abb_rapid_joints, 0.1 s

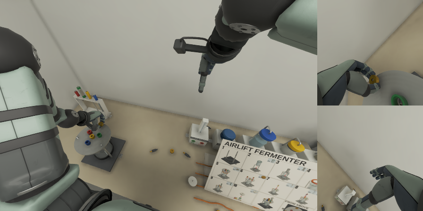R joints 158 8 68 88 74 -31 -12, 457 -24 512, 0 0 -100, 100 0 0, 81, tips 13 -10 103, 18 89 104, 3 90 105, -11 90 102. L joints 147 17 -51 131 -39 15 -39, 378 420 198, 0 1 -100, -99 -15 0, 19, tips 14 -23 104, 20 -55 105, 5 -54 105, -8 -35 48. Torso joints 744. Base. Camera 130 22 717, 66 19 -73, 27 -96 0
T_ROB_R: MoveAbsJ [158.1,7.8,68.2,87.8,74.1,-31.4,-11.6], vmax, fine, tool0;
T_ROB_R: g_MoveTo 80.6;
T_ROB_R: Set_thumb [12.5,-10.3,103.3];
T_ROB_R: Set_index [17.8,89.0,104.3];
T_ROB_R: Set_middle [3.3,89.6,105.3];
T_ROB_R: Set_ring [-10.6,89.9,102.2];
T_ROB_L: MoveAbsJ [147.1,17.2,-51.1,130.9,-38.7,14.6,-38.8], vmax, fine, tool0;
T_ROB_L: g_MoveTo 18.9;
T_ROB_L: Set_thumb [13.7,-23.0,104.2];
T_ROB_L: Set_index [19.9,-54.5,104.9];
T_ROB_L: Set_middle [5.1,-54.4,105.1];
T_ROB_L: Set_ring [-8.2,-35.0,48.0];
Set_torso [743.9];
Set_base [0.0,0.0,0.0];

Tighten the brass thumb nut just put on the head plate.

T_ROB_R: MoveAbsJ [158.0,7.8,68.1,87.6,74.1,-31.4,-11.7], vmax, fine, tool0;
T_ROB_L: MoveAbsJ [147.0,25.5,-53.6,120.3,-48.7,-5.3,-63.3], vmax, fine, tool0;
T_ROB_L: g_MoveTo 4.3;
T_ROB_L: Set_thumb [10.8,-26.5,103.2];
T_ROB_L: Set_index [19.4,-54.9,104.7];
T_ROB_L: Set_middle [5.7,-51.6,104.0];
T_ROB_L: Set_ring [-8.2,-35.5,48.5];
Set_base [-0.2,0.1,0.0];
